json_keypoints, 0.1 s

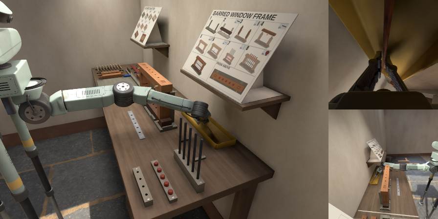R 1015 -58 30, 50 57 -65, -84 13 -53, 8. Base. Camera 444 -871 622, 33 81 -48, 93 -38 0
{"arm": {"points": [955.0, -126.2, 108.9, 1026.8, -60.0, 37.9, 1003.2, -56.4, 22.9]}, "base": [0.0, 0.0, 0.000]}

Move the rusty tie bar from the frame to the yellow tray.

{"arm": {"points": [954.4, -126.6, 114.3, 1032.0, -61.5, 46.7, 996.9, -56.2, 24.4]}}
